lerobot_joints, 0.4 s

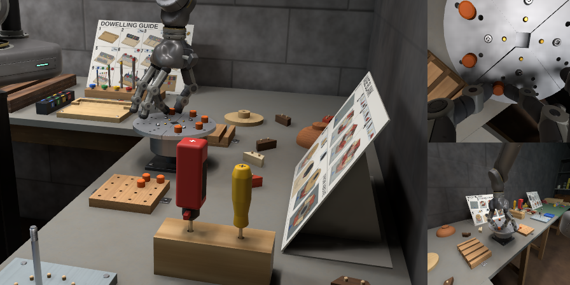R joints -81 35 -42 118 21 49 115, 385 327 136, -1 -4 -100, -34 -94 4, 14, tips 0 -20 175, 30 94 177, 0 17 177, -30 95 176. Torso joints 785. Camera 1241 -630 478, -57 76 -33, 80 61 3
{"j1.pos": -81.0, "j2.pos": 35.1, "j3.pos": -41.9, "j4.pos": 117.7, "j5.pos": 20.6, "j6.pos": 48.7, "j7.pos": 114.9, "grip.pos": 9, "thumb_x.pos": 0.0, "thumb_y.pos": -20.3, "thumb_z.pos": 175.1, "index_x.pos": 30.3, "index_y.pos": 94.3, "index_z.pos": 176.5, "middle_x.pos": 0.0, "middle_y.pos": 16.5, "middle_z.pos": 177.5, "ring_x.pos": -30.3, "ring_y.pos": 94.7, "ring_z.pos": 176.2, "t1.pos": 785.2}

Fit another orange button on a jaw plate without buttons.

{"j1.pos": -81.0, "j2.pos": 35.2, "j3.pos": -41.9, "j4.pos": 117.7, "j5.pos": 20.6, "j6.pos": 48.7, "j7.pos": 114.9, "grip.pos": 14, "thumb_x.pos": 0.0, "thumb_y.pos": -24.8, "thumb_z.pos": 175.1, "index_x.pos": 30.3, "index_y.pos": 94.8, "index_z.pos": 176.2, "middle_x.pos": 0.0, "middle_y.pos": 20.3, "middle_z.pos": 177.6, "ring_x.pos": -30.3, "ring_y.pos": 94.8, "ring_z.pos": 176.2, "t1.pos": 785.2}
